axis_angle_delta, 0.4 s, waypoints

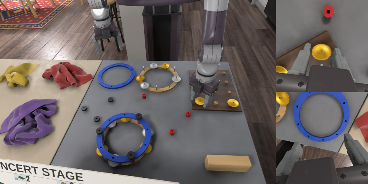R 314 -227 150, 0 1 -100, 43 -90 -1, 94. L 512 186 31, 0 0 -100, -66 -75 -1, 49. Base. Camera 1015 57 592, -68 -17 -71, -14 98 -10

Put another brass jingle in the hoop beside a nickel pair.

left position: 0.0 0.1 0.0; rotation: 0.13 0.99 -0.07 0.1; gripper: 3.7
base: 0.0 0.0 0.0
